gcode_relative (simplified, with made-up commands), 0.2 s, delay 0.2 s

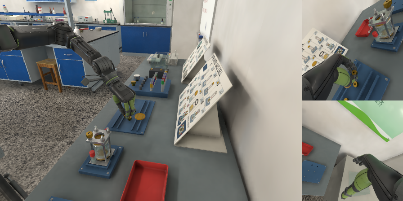R 502 -148 423, 0 0 -100, 100 0 0, 96, tips 15 -12 123, 21 106 124, 4 106 125, -13 107 122, -28 104 102. L 423 458 63, 10 8 -99, -97 22 -8, 10, tips 15 -35 124, 24 -61 126, 6 -59 124, -10 -43 56, -22 -42 51. Base. Camera 787 -55 467, -38 79 -48, 90 44 1

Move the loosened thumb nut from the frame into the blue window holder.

T2 G91 G1 X0.2 Y2.5 Z-13.6 A0.0 B-0.2 C-8.2 S0.0
T2 M100 (thumb) -0.1 2.6 1.2
T2 M100 (index) 0.3 -1.2 0.6
